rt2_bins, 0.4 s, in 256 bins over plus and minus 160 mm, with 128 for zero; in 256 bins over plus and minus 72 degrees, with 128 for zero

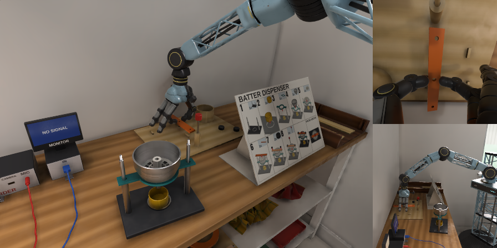R 813 -401 58, 2 3 -100, 57 82 3, 21, tips 0 -25 158, 30 109 169, 0 19 160, -30 115 165. Camera 465 406 520, 32 -82 -47, -93 -37 2

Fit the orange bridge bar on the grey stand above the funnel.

0 130 132 133 128 128 125 246 128 129 128 128 124 130 128 125 127 128 125 130
